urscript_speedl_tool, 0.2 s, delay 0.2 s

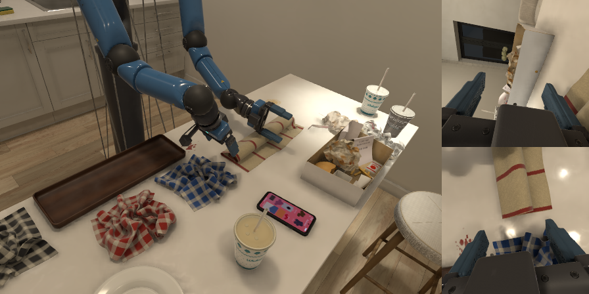R 54 549 701, 34 87 36, 73 0 -68, 94. L 261 542 800, 81 11 -58, -9 99 6, 93. Base. Camera 1560, 6 63 78, 100 -9 0

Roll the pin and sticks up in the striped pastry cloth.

speedl(in_tool([0.000, 0.000, 0.000, 0.00, 0.00, 0.00]), a=5) # right
rq_move(0) # right
speedl(in_tool([0.000, 0.000, 0.000, 0.00, 0.00, 0.00]), a=5) # left
rq_move(0) # left
set_base([0.000, 0.000, 0.00])
